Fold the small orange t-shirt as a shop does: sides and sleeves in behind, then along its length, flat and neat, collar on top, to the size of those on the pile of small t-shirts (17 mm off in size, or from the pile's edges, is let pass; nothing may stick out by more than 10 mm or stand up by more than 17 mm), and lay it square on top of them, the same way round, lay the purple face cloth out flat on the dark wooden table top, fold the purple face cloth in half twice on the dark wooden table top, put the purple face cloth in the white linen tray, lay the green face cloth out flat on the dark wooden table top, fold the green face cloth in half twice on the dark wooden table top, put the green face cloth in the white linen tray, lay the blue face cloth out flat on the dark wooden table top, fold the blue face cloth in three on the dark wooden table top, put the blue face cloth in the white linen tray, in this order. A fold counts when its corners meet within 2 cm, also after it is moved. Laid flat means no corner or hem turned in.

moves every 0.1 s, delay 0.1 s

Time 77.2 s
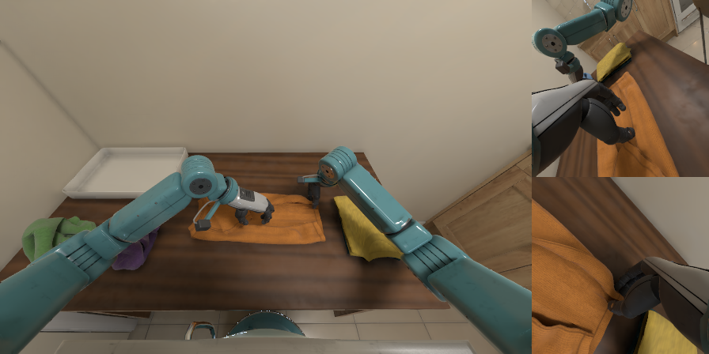C548 R542630336499594466507534594021t515529624i521565625m504565625e585593273 L492615310499600500401499484036t515479624i521427625m504427625e410589276 E500549

R500497499
R500493498
R500489494
R500489489
R500491484502500500500
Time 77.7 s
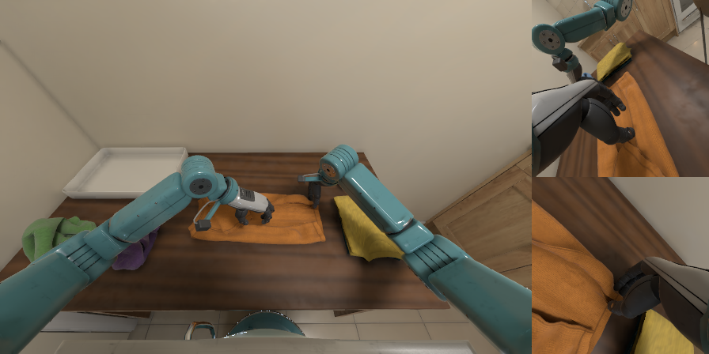C548 R542627334499594466507534594021t515529624i521565625m504565625e586593272 L492615310500600500401500484036t515479624i521427625m504427625e410589276 E500549

R500493482504499500500
R500494484506498500500
R500494487508496500500e515502488
R502492492508492501500
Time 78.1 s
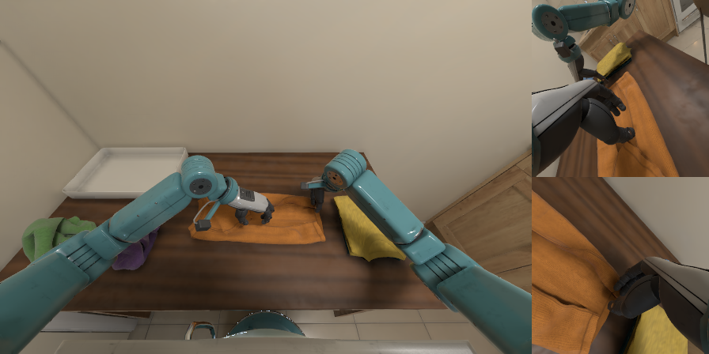C548 R542624327500596473505527596021t515529624i521565625m504565625e590594267 L492615310500600500401500484036t515479624i521427625m504427625e410589276 E500549

R504489496508488502500
R505488499508486503500
R506489499507486503500
R505491499507486503500
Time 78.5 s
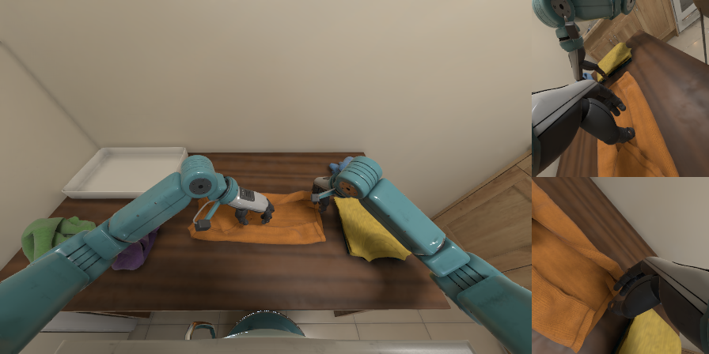C548 R544619326501599484487516598021t515529624i521565625m504565625e598592263 L492615310500600500401500484036t515479624i521427625m504427625e410589276 E500549

R504494499506485502500
R503498500504484502500
R502499501502484501500
R501500502501484501500
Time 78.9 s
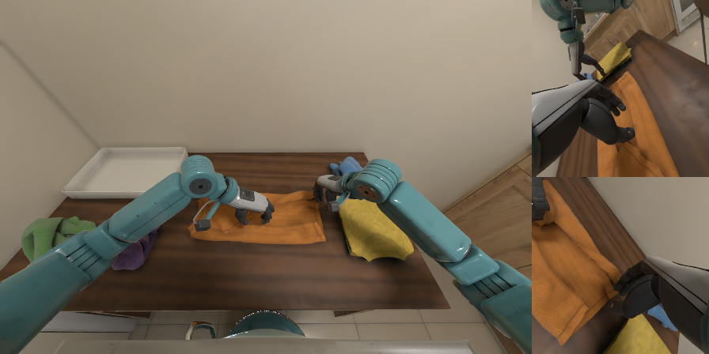C548 R545617326501600492469508595021t515529624i521565625m504565625e603590260 L492615310500600500401500484036t515479624i521427625m504427625e410589276 E500549

R501500503501484501500
R501500504501484501500
R501500504501484501500
R501500504501484501500
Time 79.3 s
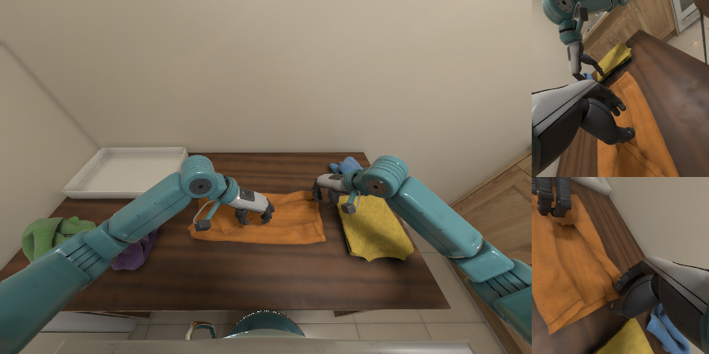C548 R546617327501600494445506583021t515529624i521565625m504565625e607587260 L492615310499600500401500484036t515479624i521427625m504427625e410589276 E500549

R501500505502484501500
R501500506502484501500
R501500507501483501500
R500500508501483501500
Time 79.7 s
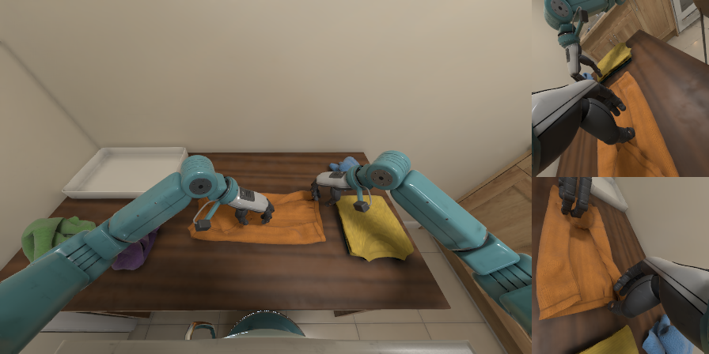C548 R546617330501600496427503568021t515529624i521565625m504565625e608584263 L492615310499600500401500484036t515479624i521427625m504427625e410589276 E500549

R500500508501484501500
R500500508501484500500
R501500508501484500500
R500500509502483501500
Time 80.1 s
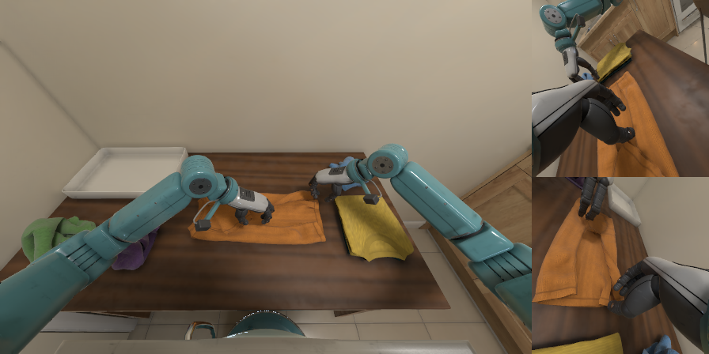C548 R546617333501600498413502549021t515529624i521565625m504565625e606582267 L492615310499600500401500484036t515479624i521427625m504427625e410589276 E500549

R500500509502484501500
R500500508501487501500
R500500506500491500500
R500500503500495500500
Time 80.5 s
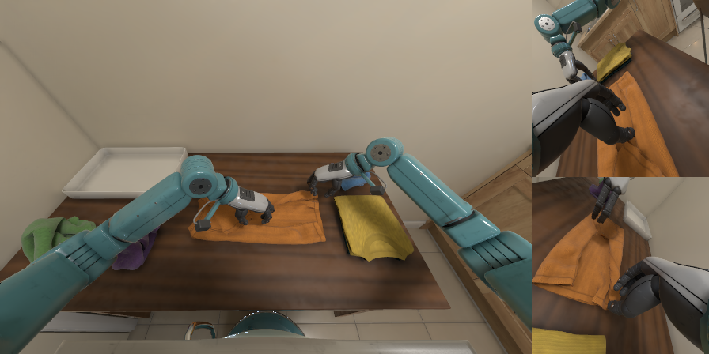C548 R546617337500600500405500530021t515529624i521565625m504565625e603581272 L492615310499600500401500484036t515479624i521427625m504427625e410589276 E500549

hold
hold
L502500500500497500500
L504500500500493499500
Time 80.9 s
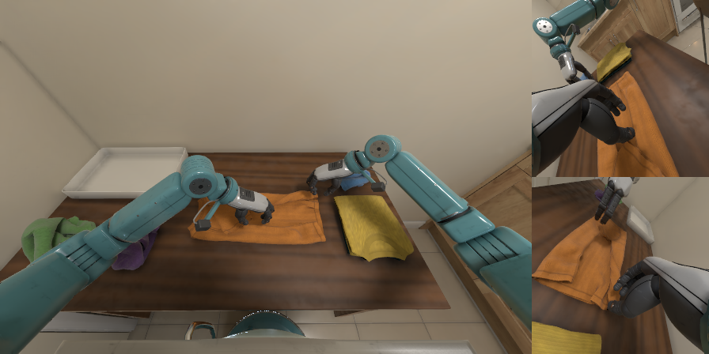C548 R546617337500600500404500527021t515529624i521565625m504565625e603581272 L492615310499600500401499483036t515479624i521427625m504427625e410589276 E500549

L506501500500489499500
L507502500500486500500
L508504500500485500500
L508505500500484500500
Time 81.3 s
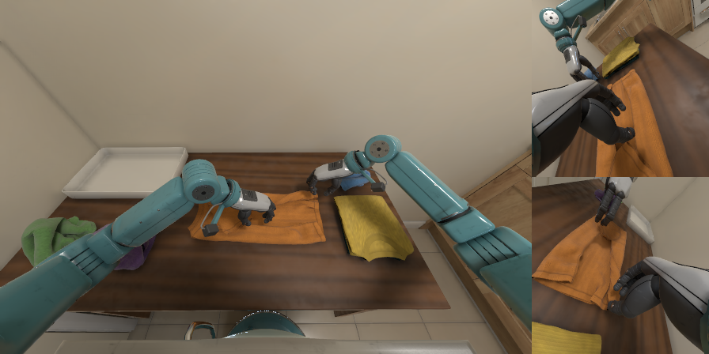C548 R546617337500600500404500527021t515529624i521565625m504565625e603581272 L495615310500600500406500467036t515479624i521427625m504427625e412592274 E500549

L507506500501484500500
L507507499501484500500
L507509500500484500500
L507510500500485500500
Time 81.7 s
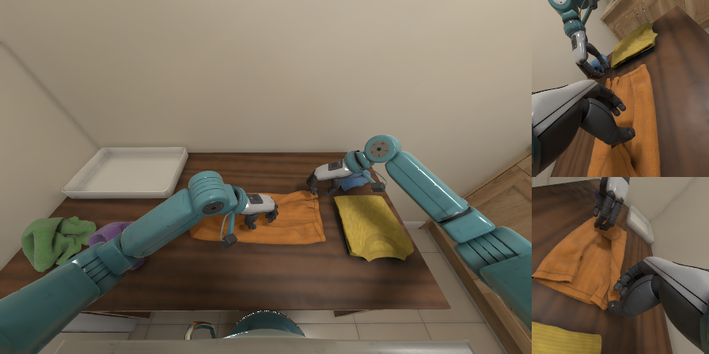C548 R546617337500600500404500527021t515529624i521565625m504565625e603581272 L498618310500600500416500446036t515479624i521427625m504427625e416596271 E500549

L506511500500485500500
L506512499500485500500
L506515500500487500500
L505518500501491500500
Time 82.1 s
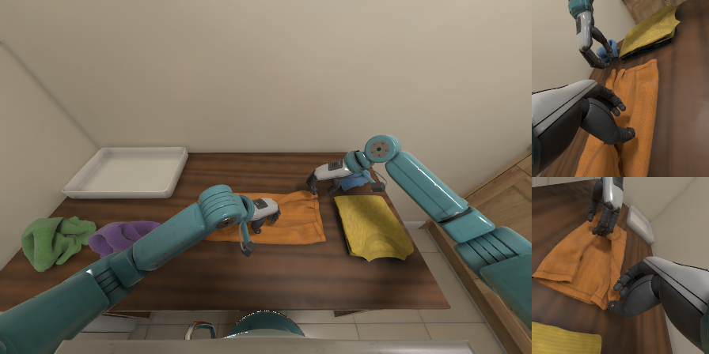C548 R546617337500600500404500527021t515529624i521565625m504565625e603581272 L500622310500600500428500431036t515479624i521427625m504427625e420600267 E500549

L504519500501495500500
L503517500500497500500
L502510500
hold
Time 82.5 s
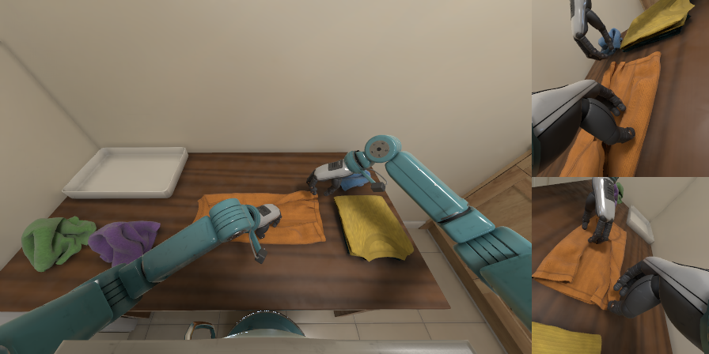C548 R546617337500600500404500527021t515529624i521565625m504565625e603581272 L502630310500600500435500424036t515479624i521427625m504427625e423603263 E500549

L500501500
hold
L499500500
hold
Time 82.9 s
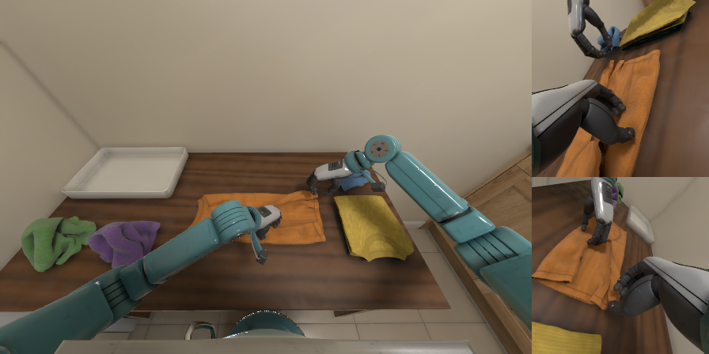C548 R546617337500600500404500527021t515529624i521565625m504565625e603581272 L502630310500600500435500424036t515479624i521427625m504427625e423603263 E500549

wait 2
L500502500
L500505500
L500506500
L500506500
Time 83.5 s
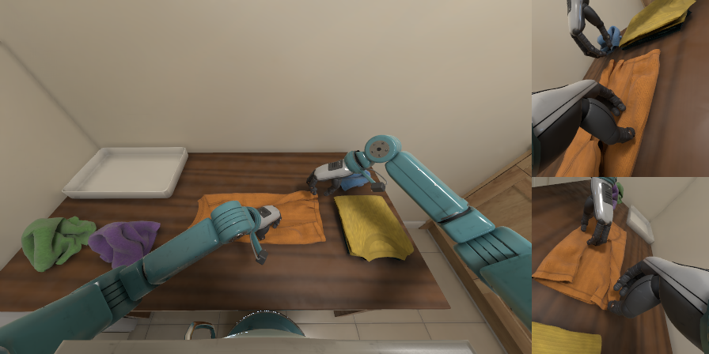C548 R546617337500600500404500527021t515529624i521565625m504565625e603581272 L502631310500600500435500424036t515479624i521427625m504427625e422603263 E500549

L500505500
hold
L500502500
hold
hold
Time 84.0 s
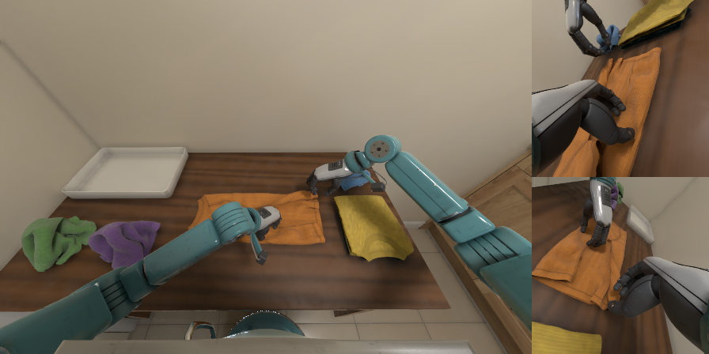C548 R546617337500600500404500527021t515529624i521565625m504565625e603581272 L502632310500600500435500424036t514479624i521428625m504427625e422603263 E500549

L500501499
Lt501500501
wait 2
L500502500t502501500
hold
Li499500501
hold
R500500501500501500500
R499500503498504499500
R498500505496508498500 Li500499500
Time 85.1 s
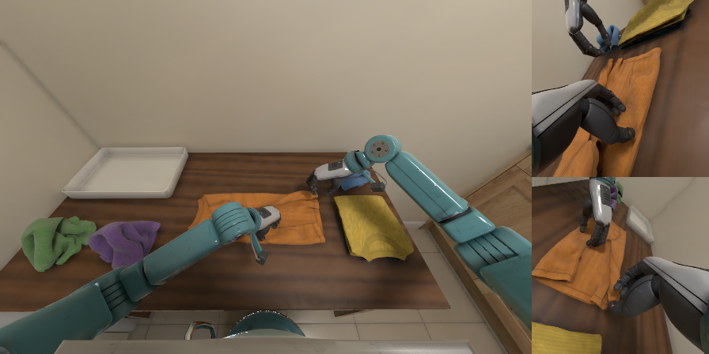C548 R546617338500600499404501529021t515529624i521565625m504565625e603581272 L502632310500600500435500424036t515479625i520428626m504427625e422603263 E500549

R497500507495512497500 Li500499499
R497500508494514497500
R497501508494515496500
R497501508494515496500 Lt502501500i501499500
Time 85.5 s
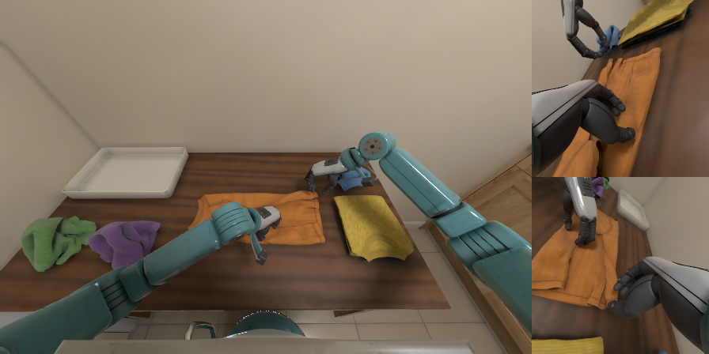C548 R545617340504599490412508547021t515529624i521565625m504565625e600580275 L502632310500600500435500424037t515479625i521427625m504427625e422603263 E500549

R496501508494515497500
R496501508494515497500
R496501508494514497500
R497501507494514497500
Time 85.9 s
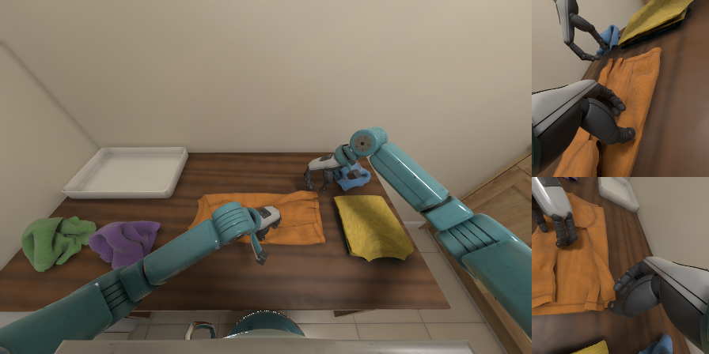C548 R544618343505598482423516561021t515529624i521565625m504565625e597580278 L502632310500600500435500424037t515479624i521427625m504427625e422603263 E500549

R497501507494514497500
R497501507494515496500 Li500500501
R496501507494515496500
R496501507494515497500
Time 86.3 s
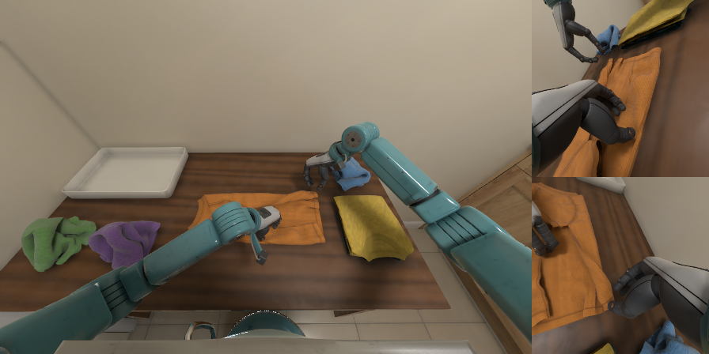C548 R542618346505595470440526576021t515529624i521565625m504565625e592579282 L502632310500600500435500424037t515479624i521428626m504427625e422603263 E500549

R497502507494514497500
R497502506494514497500 Lt501500500
R497502506494514497500 Li500500499
R497503506493514496500
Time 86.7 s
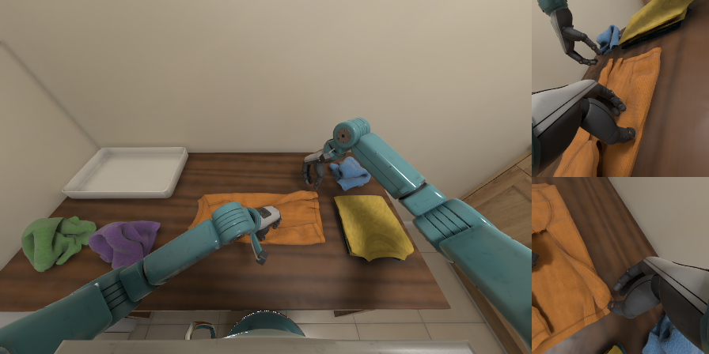C548 R541619348502593462456535583021t515529624i521565625m504565625e588578285 L502632310500600500435500424037t516479624i521428626m504427625e422603263 E500549

R496503507493513495500
R496504507492513494500 Li499499500
R495506507491512493500
R495508507490511493500 Lt500501500
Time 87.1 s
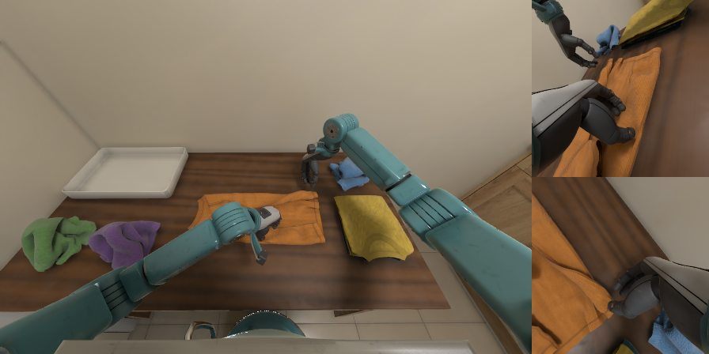C548 R539620350500588452475547585021t515529624i521565625m504565625e582576290 L502632310500600500435500424037t515479624i521427625m504427625e422603263 E500549

R495510507491510493500
R496512505491511493500
R497513504491511493500
R498515502493508494500
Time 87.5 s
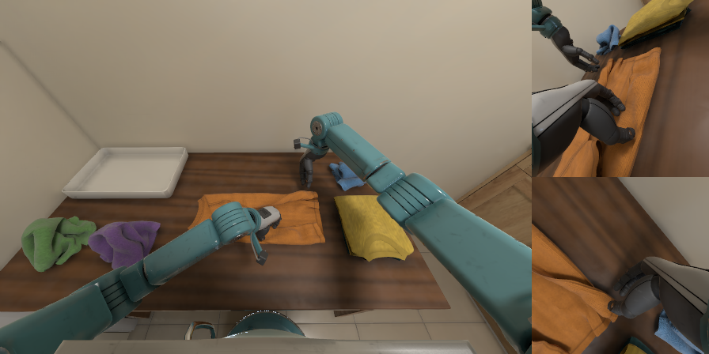C548 R537625352499579438496562578021t515529624i521565625m504565625e568569296 L502632310500600500435500424037t515479624i520427625m504427625e422603263 E500549

R499518499496504496500 Lt501500501i501500501
R500516493
R500509486
R501502482
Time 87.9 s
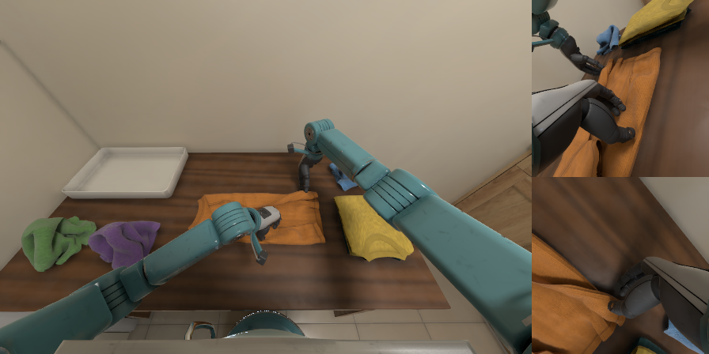C548 R537630349500576435501565576021t515529624i521565625m504564625e566571296 L502632310500600500435500424036t515479625i521428626m504427625e422603263 E500549

R501501481
R501501485
Lt500500499i500500499
hold
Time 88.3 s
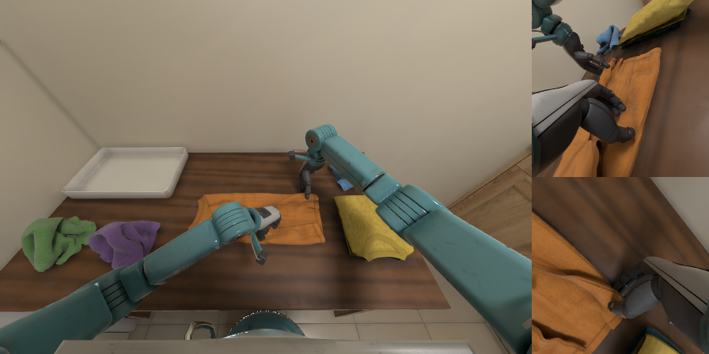C548 R537630344500577436501564577021t515529624i521565625m504564625e572576292 L502632310500600500435500424036t515479625i521428626m504427625e422603263 E500549

Rm500501501
hold
Rt500503500i500498500m500498500
R500501498t501507498i500497499
R500501497t502521493i499488496m500493497
R500501497t504532486i499480492m500489495 Lt501500501
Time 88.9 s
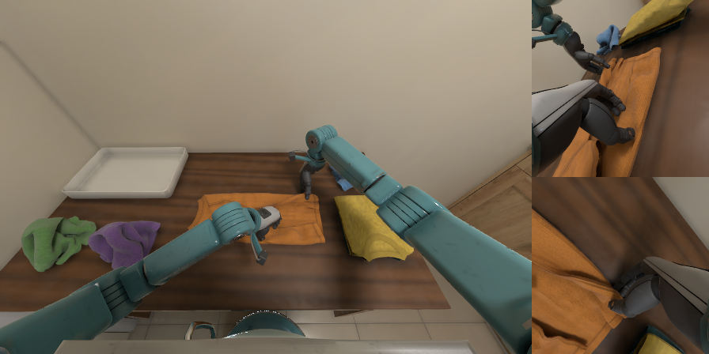C548 R537630343500576435501565576008t516537622i521560624m504561624e572577292 L502632310500600500435500424037t515479624i521428625m504427625e422603263 E500549

R500502498t504529485i499481492m501490495
R500503498t503524488i499482493m501492497 Li500500501
Rt503524487
Rt503525487i498481492m500492497
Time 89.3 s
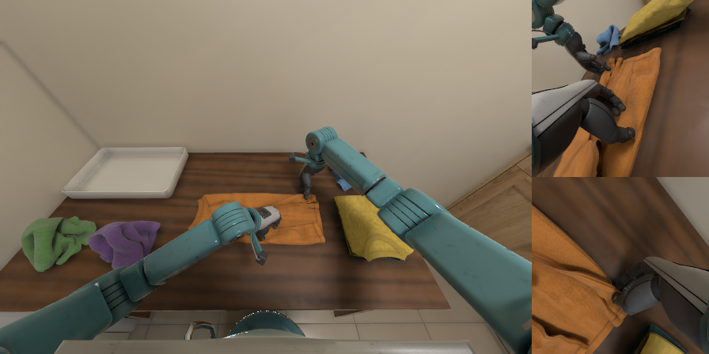C548 R537631342500576435501565576000t516544621i522558624m505556623e572577291 L502632310500600500435500424036t515479625i521428625m504427625e422603263 E500549

R500501500t503526486i498480491m500491497
Ri499479491
Rt505527486
Ri501478490m500490496
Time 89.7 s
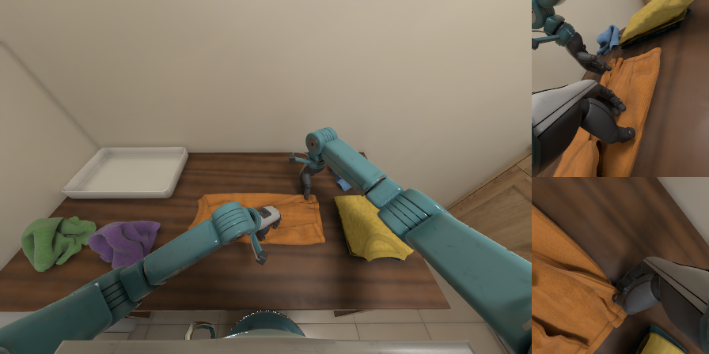C548 R537631342500576435501565576000t516544621i521558624m504555623e572577291 L502632310500600500435500424036t515479625i521428626m504427625e422603263 E500549

Rt503528485i497478490 Li499499500
Rm500490496
Ri499477489 Lt501501500
Rt503529484i497477489 Li500499500
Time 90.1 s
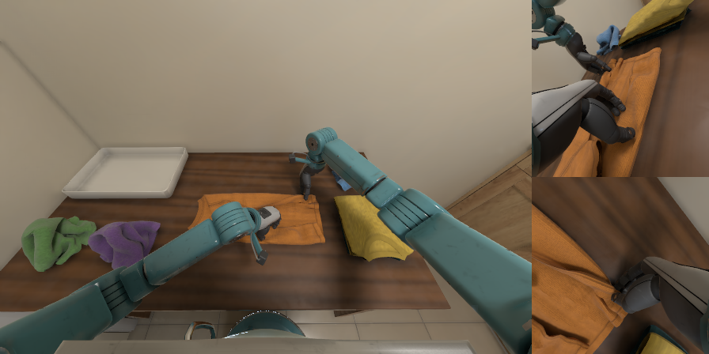C548 R537632342500576435501565576000t517544622i523557625m503553624e572578291 L502632310500600500435500424037t515479625i520428626m504427625e422603263 E500549

Rm502491495 Lt501501499i500499499
hold
Ri498476489
Li501500500
Lt500497500i501501500m500502499
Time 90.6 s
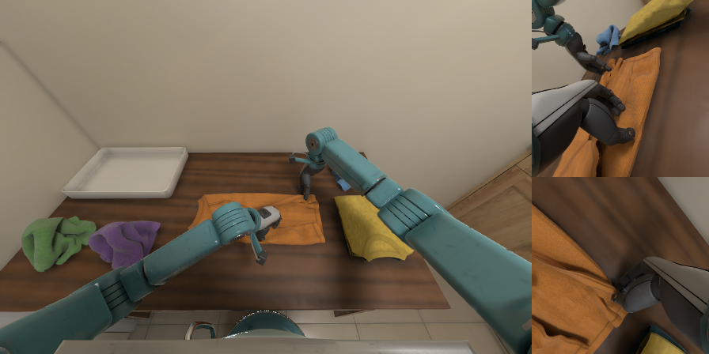C548 R537631342500576435501565576000t516544622i520558625m505553624e572578291 L502632310500600500435500424037t515479624i521427625m504427625e422603263 E500549

Rm500490495 Lt501490499i500506500m500504499
R500500500 Lt501484497i500510498m500506498
Rt504530483 Lt501486497m500505499
Ri500476488 Lt500494499i500504499m500504500
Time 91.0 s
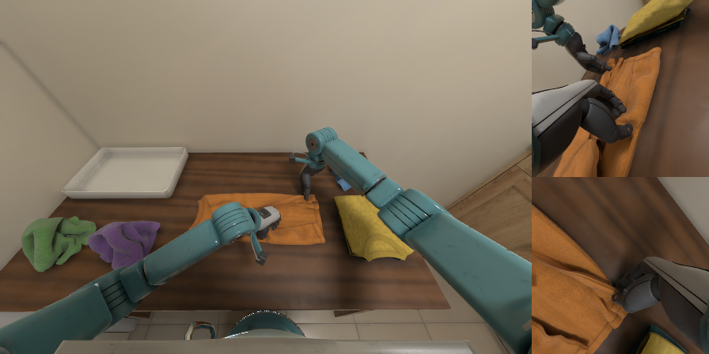C548 R537631342500576435501565576000t516544622i519557625m504553624e572578291 L502632310500600500435500424020t516468622i521434624m504432624e422603262 E500549

Lt500501501i500500501
Lt500504502
Lt500504502i500499501
Lm500501501
Lt500503501
hold
R500498501 Li500499501
R500496503
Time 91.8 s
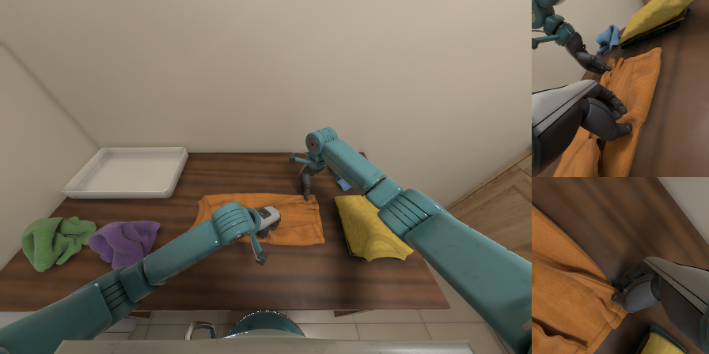C548 R537631342500576435501565576000t516544622i521557625m504553624e572577291 L502632310500600500435500424018t515469623i521435624m504436625e422603262 E500549

R500492505
R500490508 Lm500501500
R501489510 Lt500502501
R501490512
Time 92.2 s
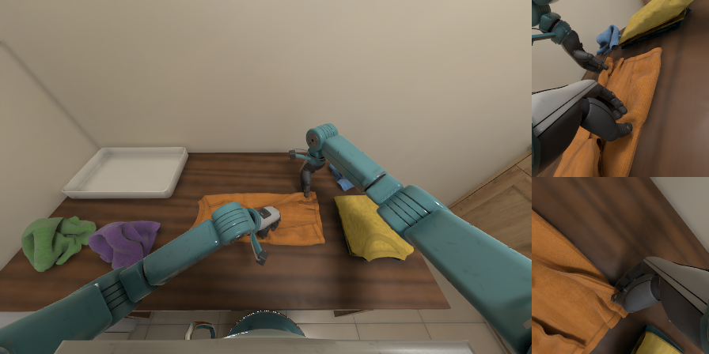C548 R537628345500576435501565576000t516544622i521557625m504553624e571574293 L502632310500600500435500424018t515469623i521436625m504436625e422603262 E500549

R500492513
R500493514
R501494514502500500500 Li500500501m500501500
R502496515503500500500
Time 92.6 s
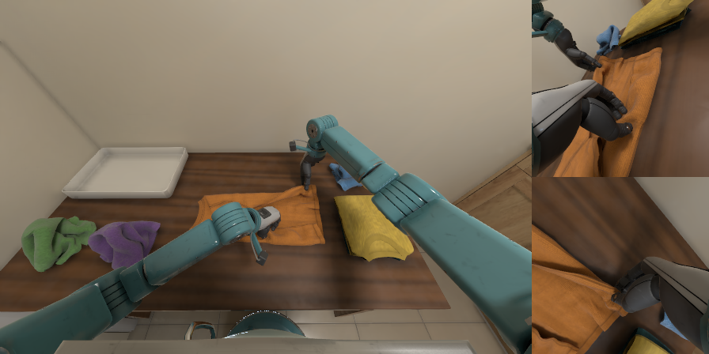C548 R538625350500576435501565576000t516544622i521557625m504553624e567569296 L502632310500600500435500424019t515469624i521436625m504437625e422603262 E500549

R501498514506500500500 Lt500501500
R501499514510500500500 Lm500501500
R502500512512501500500 Li500500499
R501499509510501501500
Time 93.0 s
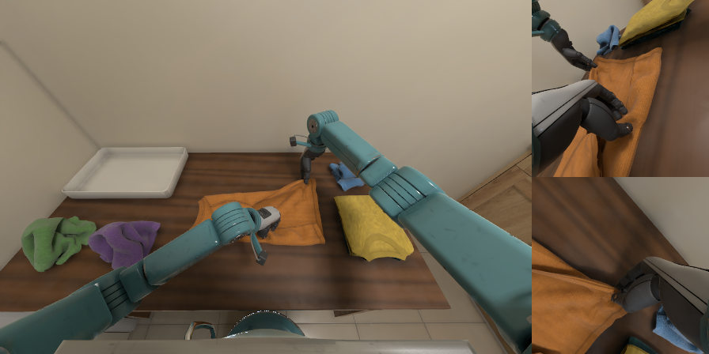C548 R538624356499583444501556583000t516544622i521557625m504553624e568569296 L502632310500600500435500424018t515469624i521436626m504437625e422603262 E500549

R501499506506500500500
hold
R500500501
hold
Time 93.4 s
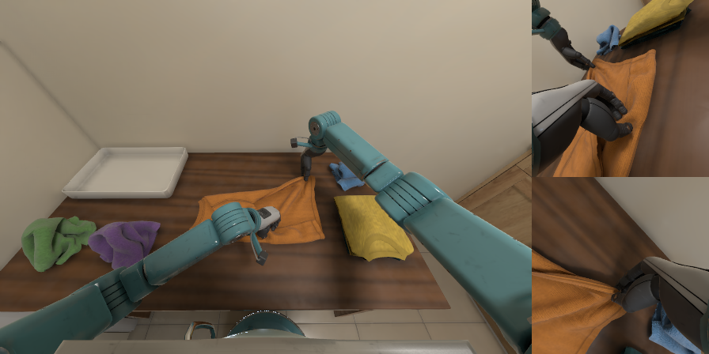C548 R539624358499587450501550587000t516544622i521557625m504553624e570570296 L502632310500600500435500424017t515469624i521436625m504438625e422603262 E500549

Lt500500501
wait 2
R500499498503500500500e510502497
R499497495506500500500 Lm500501500
R499495490510500500500
R498495487513500500500
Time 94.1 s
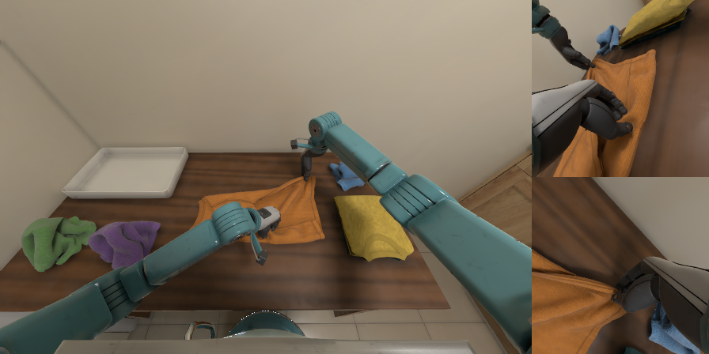C548 R538623357500590455501545590000t516544622i521557625m504553624e576573293 L502632310500600500435500424017t515469625i521436625m504438625e422603263 E500549

R498495486515500500500 Li500501501
R498495485515500500500
R498495484515500500500 Li500501500m500501500
R498496484515500501500 Lt500499500i500501500
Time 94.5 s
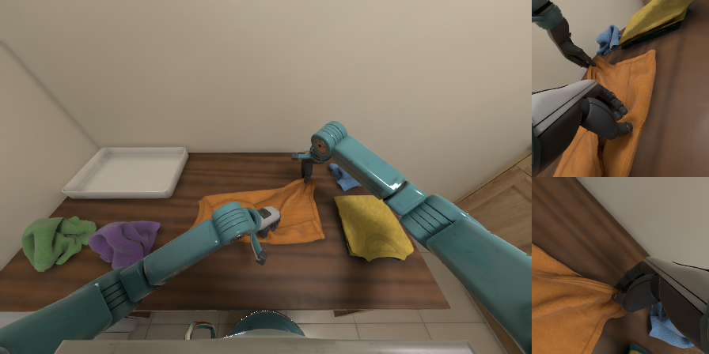C548 R537621352500597476501524597000t516544622i521557625m504553624e586580284 L502632310500600500435500424016t515469625i521437626m504439625e422603263 E500549

R498497484515500501500 Li500501500
R499498484514500500500 Lm500501500
R499499483514500500500 Li500501500
R499501483515500500500 Lm500501500
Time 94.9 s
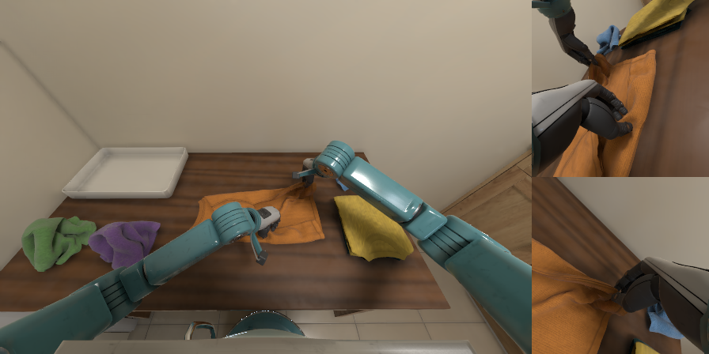C548 R537620346500600497501503600000t516544622i521557625m504553624e593585276 L502632310500600500435500424015t515469625i521437626m504440625e422603263 E500549

R499504482515500500500 Lt500499500i500502500
R500507482514500500500
R499508482514500500500 Lt500498500m500501500
R500509483515500500500
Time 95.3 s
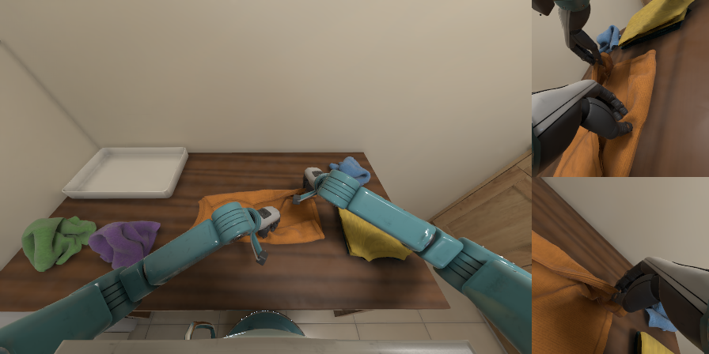C548 R537622339500598519501481598000t516544622i521558625m504553624e598590266 L502632310500600500435500424014t515468625i521438626m504440625e422603263 E500549

R500510484514500500500e509508477 Lm500501500
R500511486513500500500 Li500502500m500501500
R500512488513500500500 Lt500498500
R500513488512500500500i498475488 Lm500501499
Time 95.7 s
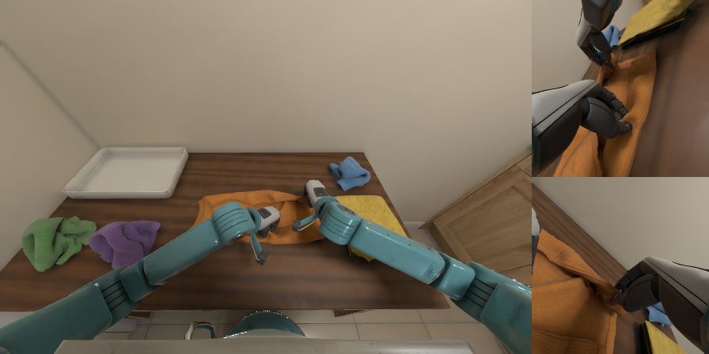C548 R536626334500592538501462592000t516544622i521558625m504553624e601594256 L502632310500600500435500424012t515467625i521439626m504441626e422603262 E500549

R500512491510500500500 Lt500498499m500502499
R500509493507500500500 Lt500498499i500502499m500502500
R500505497504500500500
hold
